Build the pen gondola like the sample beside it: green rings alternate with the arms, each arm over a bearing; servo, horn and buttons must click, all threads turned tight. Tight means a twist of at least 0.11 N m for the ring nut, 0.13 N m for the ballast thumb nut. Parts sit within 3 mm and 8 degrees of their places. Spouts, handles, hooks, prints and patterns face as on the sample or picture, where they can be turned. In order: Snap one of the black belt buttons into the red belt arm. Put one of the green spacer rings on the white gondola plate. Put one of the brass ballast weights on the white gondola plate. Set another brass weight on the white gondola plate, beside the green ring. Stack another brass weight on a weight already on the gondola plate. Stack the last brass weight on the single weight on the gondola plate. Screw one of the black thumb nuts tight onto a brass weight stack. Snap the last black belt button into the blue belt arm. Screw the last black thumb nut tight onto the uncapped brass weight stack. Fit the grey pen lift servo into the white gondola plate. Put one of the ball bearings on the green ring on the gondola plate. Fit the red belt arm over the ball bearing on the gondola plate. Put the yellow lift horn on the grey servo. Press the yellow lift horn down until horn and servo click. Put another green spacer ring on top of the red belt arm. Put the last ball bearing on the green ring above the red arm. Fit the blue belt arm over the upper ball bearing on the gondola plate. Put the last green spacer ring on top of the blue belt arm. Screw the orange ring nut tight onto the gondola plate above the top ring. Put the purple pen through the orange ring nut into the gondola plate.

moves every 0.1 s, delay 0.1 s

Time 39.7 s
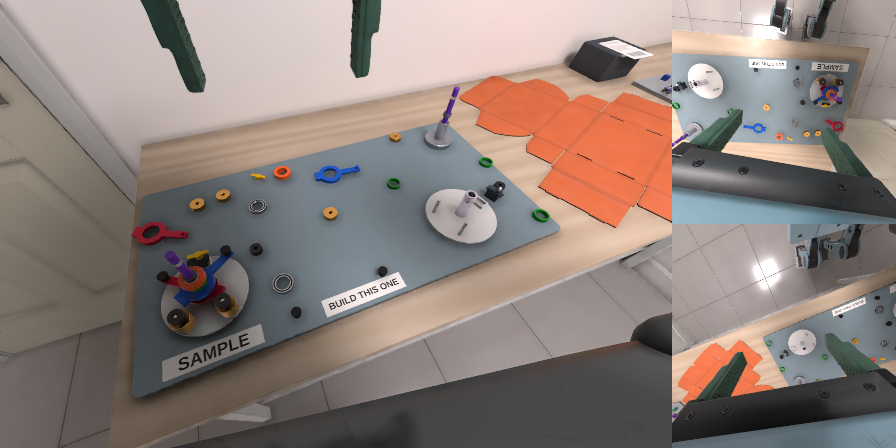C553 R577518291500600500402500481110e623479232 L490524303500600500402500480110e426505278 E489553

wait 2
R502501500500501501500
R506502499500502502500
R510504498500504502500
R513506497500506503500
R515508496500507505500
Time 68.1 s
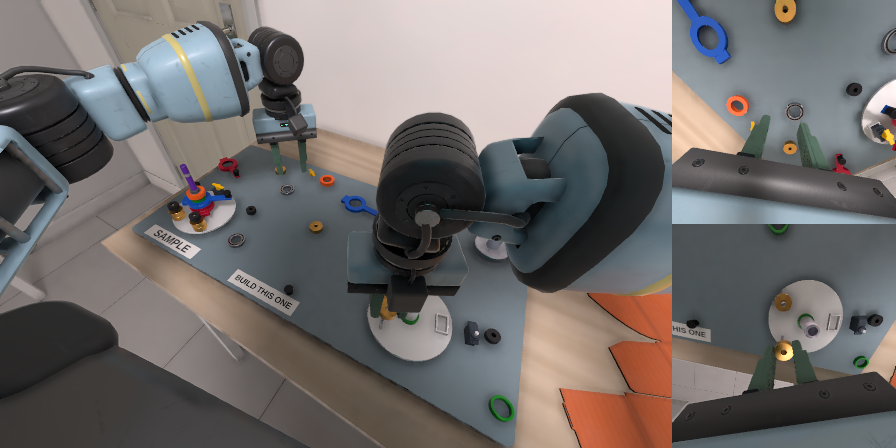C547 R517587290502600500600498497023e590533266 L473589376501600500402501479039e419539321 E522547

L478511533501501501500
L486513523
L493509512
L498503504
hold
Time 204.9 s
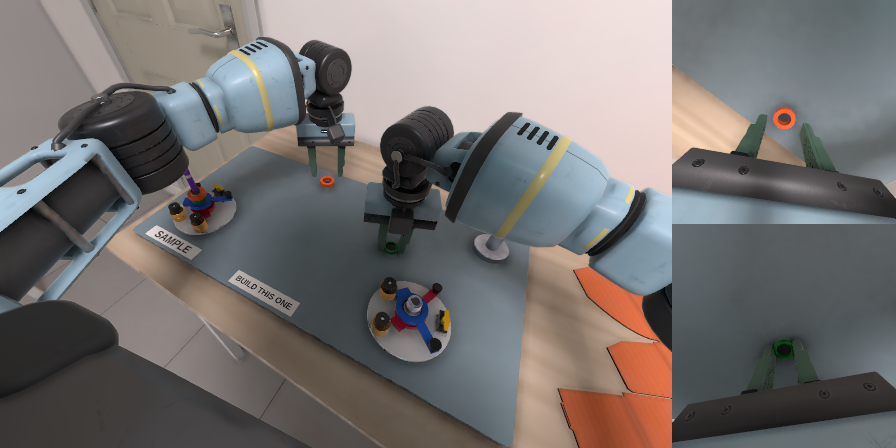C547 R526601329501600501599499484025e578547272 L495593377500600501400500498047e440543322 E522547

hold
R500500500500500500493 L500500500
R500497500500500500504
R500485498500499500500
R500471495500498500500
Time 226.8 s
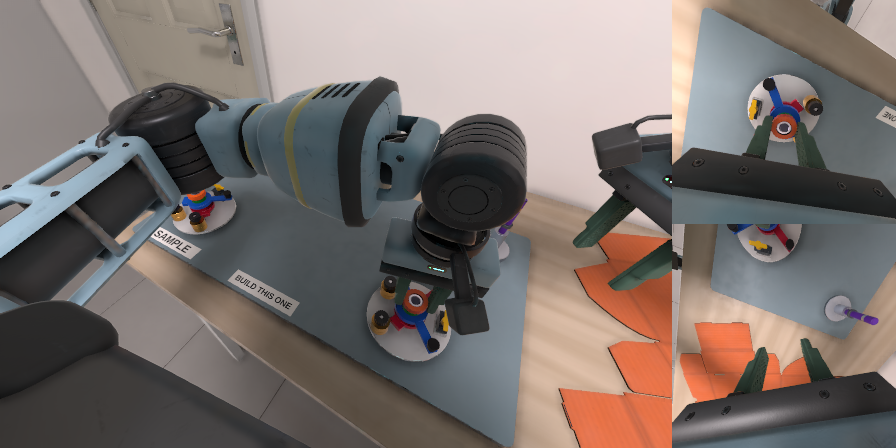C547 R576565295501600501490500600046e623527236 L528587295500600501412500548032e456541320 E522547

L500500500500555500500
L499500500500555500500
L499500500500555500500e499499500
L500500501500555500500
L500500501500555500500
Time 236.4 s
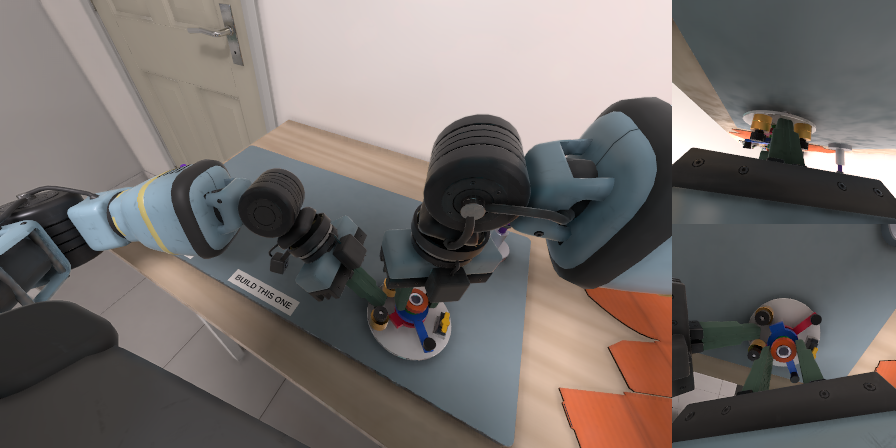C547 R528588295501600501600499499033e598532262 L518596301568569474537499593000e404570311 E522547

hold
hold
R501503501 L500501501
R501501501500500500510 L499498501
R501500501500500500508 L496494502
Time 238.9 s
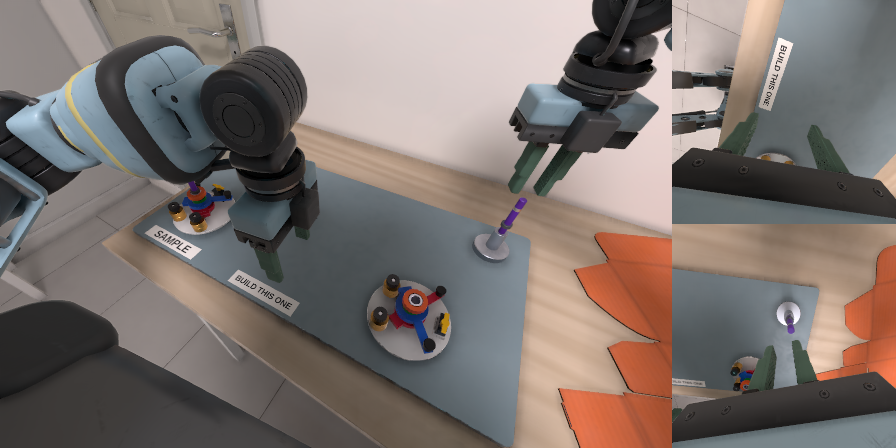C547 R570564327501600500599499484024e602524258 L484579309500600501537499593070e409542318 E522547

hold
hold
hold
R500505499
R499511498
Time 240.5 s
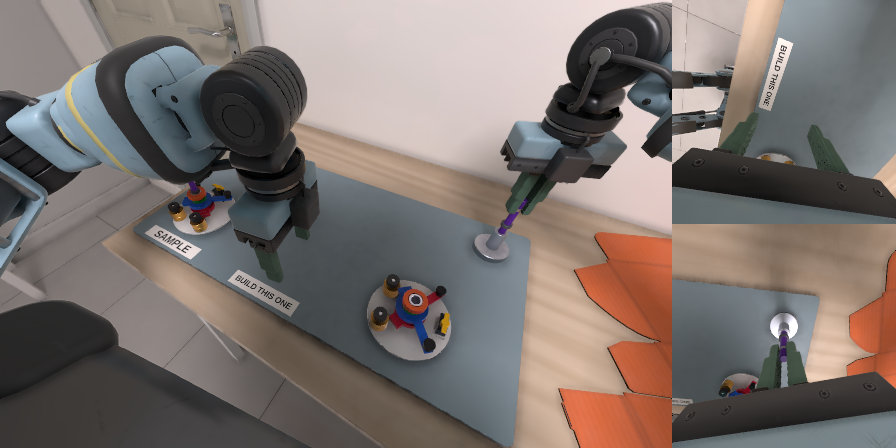C547 R571575328501600500599498484009e603529258 L484579309500600501537499593070e409542318 E522547

R499468500
R496458498
R491457493
R478470483
R464486473e501489496
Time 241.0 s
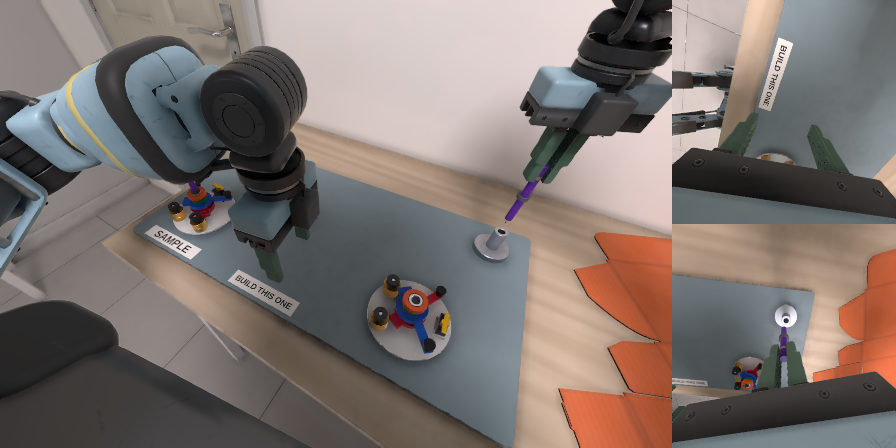C547 R567556324502600500599498484009e601520257 L484579309500600501537499593070e409542318 E522547

R458495468499501500500e502491495
R457499468
R457502468
R457504468
R457505468
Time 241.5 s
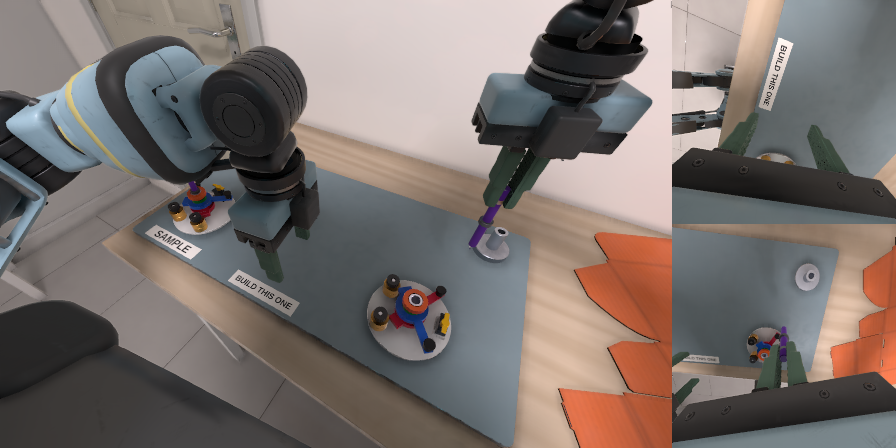C547 R544556307502600500599498483009e600517257 L484579309500600500537499593070e409542318 E522547

R458507469499500500500
R466510474
R476512482499501500500
R487509490
hold
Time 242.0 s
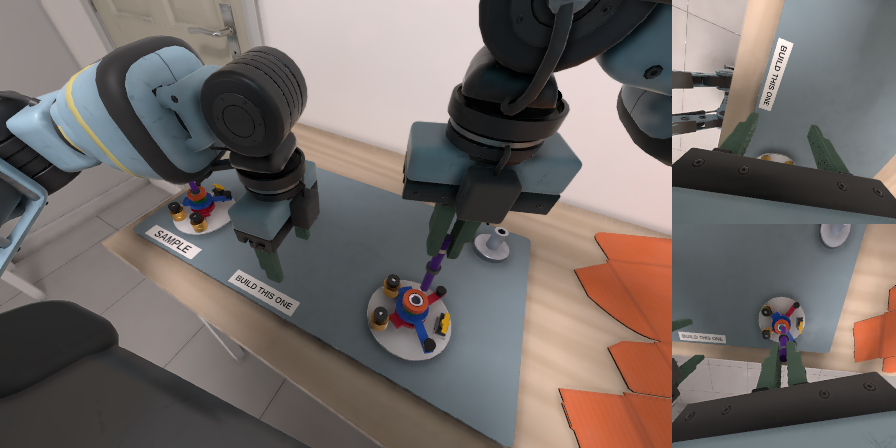C547 R528560295502600499598497482009e595517260 L484579309500600500537499593070e409542318 E522547

hold
hold
hold
R500503500500500501500
R499506500501500501500
R499508500
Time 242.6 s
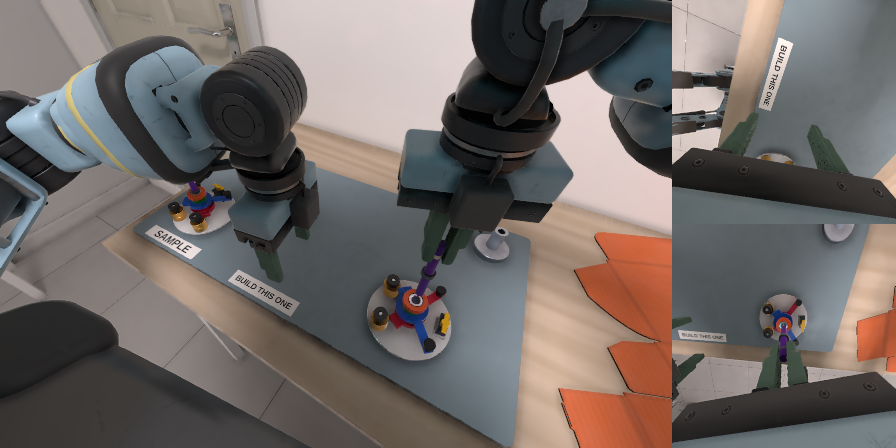C547 R528562295501600500598499482009e596518260 L484579309500600501537499593070e409542318 E522547

R500509500
R500511500
R500513500
R500518500
R500522500
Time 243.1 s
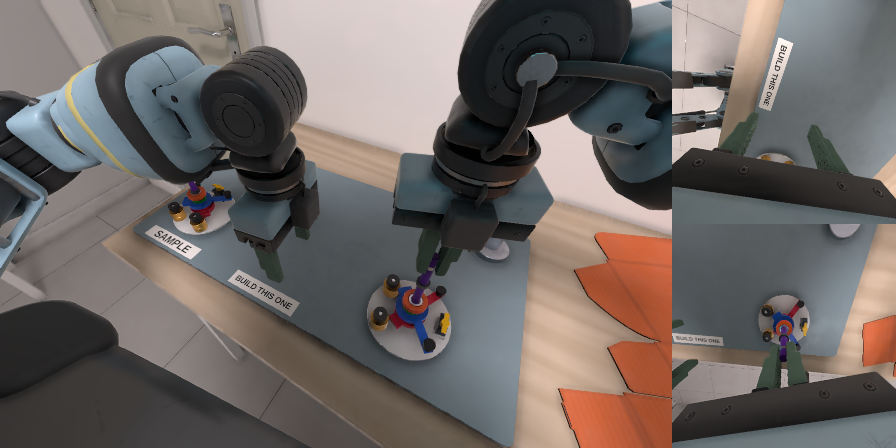C547 R528569295501600500598499482009e596521261 L484579309500600501537499593070e409542318 E522547

R500523500
R500521500
R500515500
R500510500
R500508500e500500500
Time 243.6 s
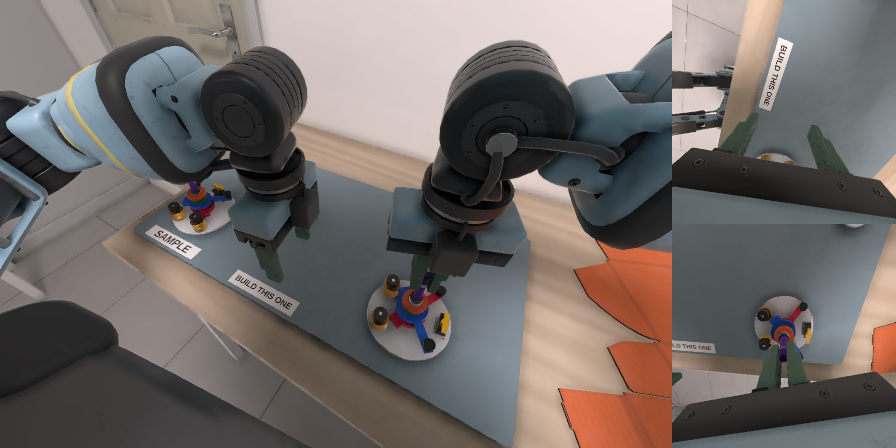C547 R528577295501600500598499482009e597525261 L484579309500600501537499593070e409542318 E522547

R500507500
R500505500
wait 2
R500507500
R500509500
R500510501
R500512500
R500512500
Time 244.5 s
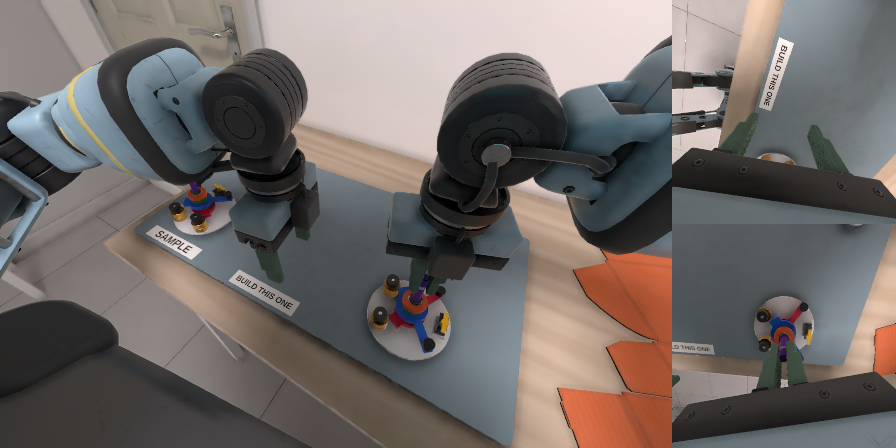C547 R528578295501600500598499482009e597525262 L484580309500600501537499593070e409542318 E522547

hold
hold
R500506500
R500501500499500500510
R500500500499500500508
R500499500
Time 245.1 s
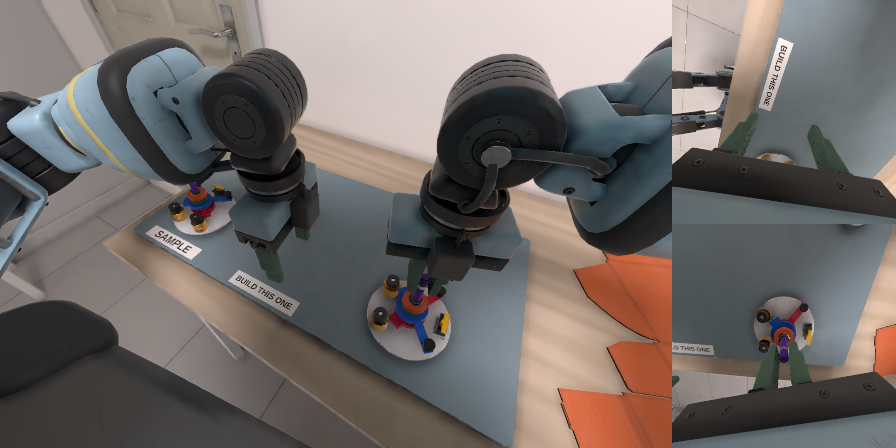C547 R528578295501600500598499482017e597525261 L484580309500600500537499593070e409542318 E522547

hold
hold
hold
R500497500
R500484500 L500500500
R503471498
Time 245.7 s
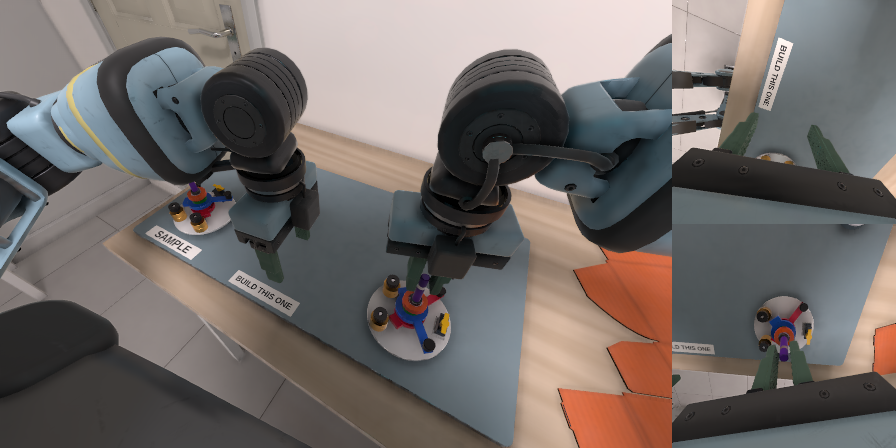C547 R528575295501600499598499482017e597524261 L484580309500600501537499593070e409542318 E522547

R517470491
R532478482500500500540
R541494477500500500540
R544508476500500500540
R542520477500500500534
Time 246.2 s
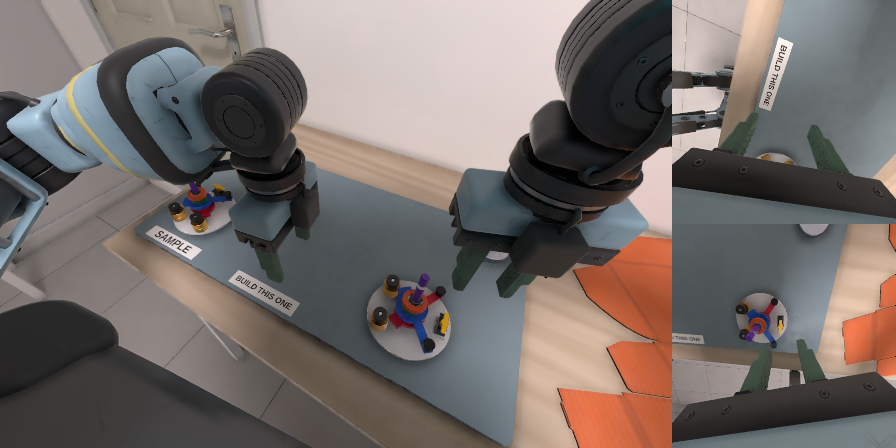C547 R544567286501600500598499482050e611522249 L484580309500600501537499593070e409542318 E522547

R537527480e532517468
R526530485e521515477
R515527491
R507516497
hold
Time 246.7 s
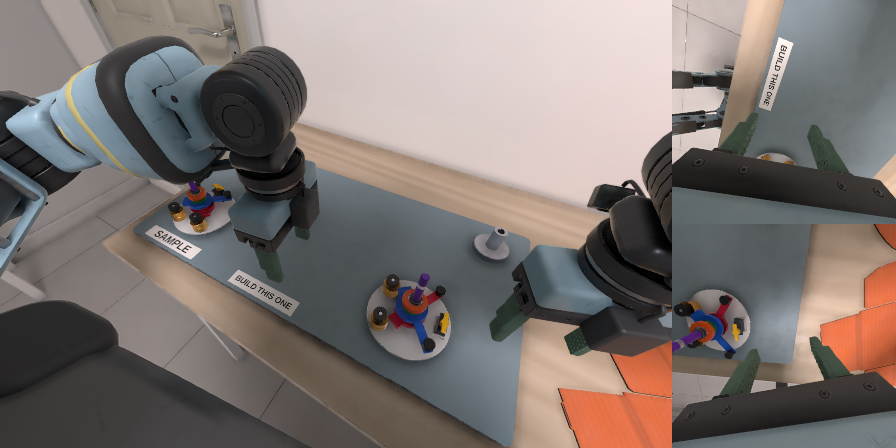C547 R557580279501600500598499482070e622530238 L484579309500600501537499593070e409542318 E522547

R500501500
hold
hold
hold
hold
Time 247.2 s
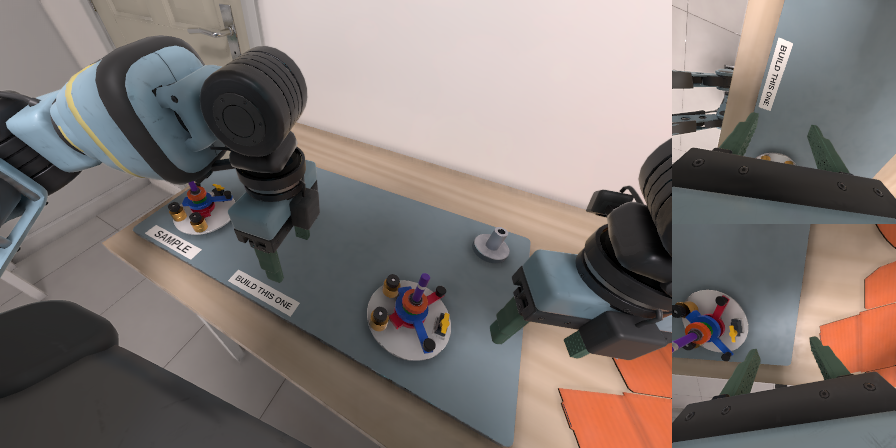C547 R557580279501600500598499482070e622530238 L484579309500600501537499593070e409542318 E522547

hold
hold
hold
hold
hold
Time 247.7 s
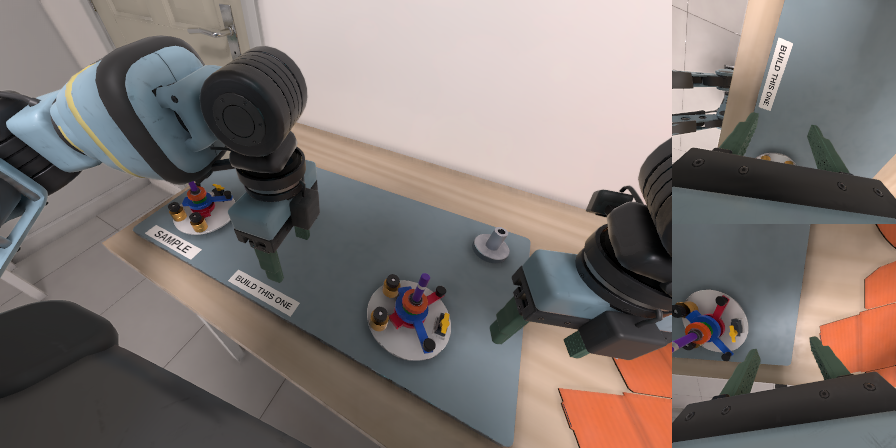C547 R557580279501600500598499482070e622530238 L484579309500600501537499593070e409542318 E522547

done
